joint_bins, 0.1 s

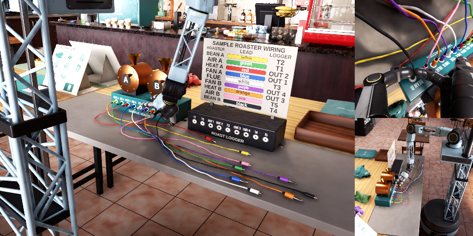R joints 19 89 12 103 -55 -39 -56, 632 103 46, 41 57 -72, -9 81 58, 1, tips 0 -14 157, 30 109 170, 0 10 159, -30 106 170. Torso joints 825. Base. Camera -430 -819 586, 73 57 -36, 62 -78 3

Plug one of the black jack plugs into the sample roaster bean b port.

128 128 128 127 127 129 129 0 128 129 128 128 128 128 128 127 127 128 126 129 128 128 128 128
